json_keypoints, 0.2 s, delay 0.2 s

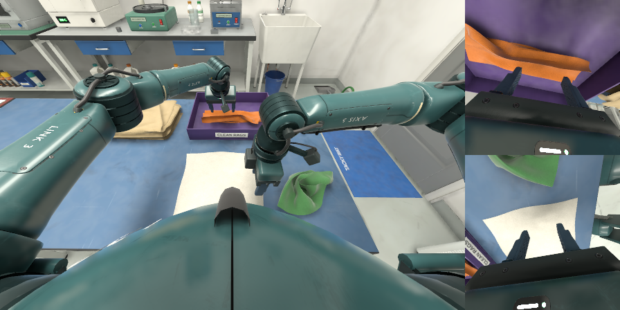R 310 -69 98, 0 5 -100, -100 0 0, 56. L 677 42 64, 39 -1 -92, 0 100 -1, 80. Base. Head 0 52. Camera 105 0 466, 62 0 -78, 0 -100 0
{"right": {"points": [310.1, -74.8, 217.5, 347.6, -68.4, 97.6, 272.1, -68.7, 97.8]}, "left": {"points": [631.1, 42.7, 175.1, 677.4, 91.6, 63.8, 677.3, -8.5, 64.8]}, "base": [0.0, 0.0, 0.000], "head": [-0.001, 0.900]}

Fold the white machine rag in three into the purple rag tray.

{"right": {"points": [310.8, -74.6, 217.5, 348.0, -68.2, 97.5, 272.5, -68.6, 97.9]}, "left": {"points": [621.5, 43.0, 147.1, 667.8, 92.0, 35.9, 668.0, -8.2, 37.0]}, "base": [-0.1, 0.1, 0.000], "head": [-0.004, 0.899]}
